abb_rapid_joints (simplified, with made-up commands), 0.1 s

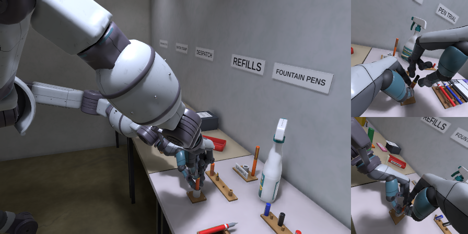R joints 30 133 -42 114 22 11 94, 550 -624 108, 7 1 -100, 99 11 7, 4, tips 21 41 152, 24 76 155, 9 55 99. L joints 104 -16 -91 77 40 -38 103, 556 -613 57, -31 -70 -64, -91 41 -1, 0, tips 21 -45 153, 25 -71 156, 9 -56 78. Torso joints 383. Camera 26 -1035 559, 66 66 -36, 72 -69 3
T_ROB_R: MoveAbsJ [30.2,132.7,-41.6,114.0,21.8,10.7,94.2], v10, fine, tool0;
T_ROB_R: g_MoveTo 3.9;
T_ROB_R: Set_thumb [21.4,41.2,152.4];
T_ROB_R: Set_index [24.3,75.8,154.6];
T_ROB_R: Set_middle [8.8,55.2,99.3];
T_ROB_L: MoveAbsJ [104.4,-16.1,-90.9,76.5,39.9,-37.6,102.7], v10, fine, tool0;
T_ROB_L: g_MoveTo 0.0;
T_ROB_L: Set_thumb [21.0,-44.9,152.8];
T_ROB_L: Set_index [25.4,-71.2,155.6];
T_ROB_L: Set_middle [8.6,-55.5,78.4];
Set_torso [382.8];

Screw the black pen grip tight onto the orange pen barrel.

T_ROB_R: g_MoveTo 4.3;
T_ROB_R: Set_thumb [21.4,41.2,153.4];
T_ROB_R: Set_index [23.3,75.8,154.6];
T_ROB_R: Set_middle [8.8,55.2,97.3];
T_ROB_L: MoveAbsJ [104.3,-16.2,-90.9,76.4,39.6,-37.6,102.8], v10, fine, tool0;
T_ROB_L: Set_thumb [27.0,-64.9,145.8];
T_ROB_L: Set_index [28.1,-50.2,147.5];
T_ROB_L: Set_middle [8.6,-55.6,78.3];
